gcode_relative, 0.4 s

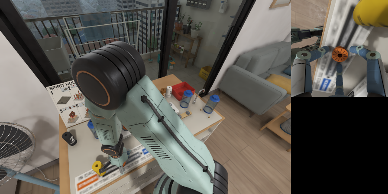R 280 141 27, 0 0 -100, 94 -33 0, 62, tips 0 -39 146, 33 19 146, -34 19 146. Base. Camera 35 161 749, 56 -43 -71, -61 -79 0

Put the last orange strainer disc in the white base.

G91 G1 X0.1 Y0.0 Z-0.8 A0.0 B0.0 C0.0 S40.9
M100 (thumb) 0.0 10.9 0.0
M100 (index) -10.2 -6.0 0.0
M100 (middle) 10.0 -5.1 0.1
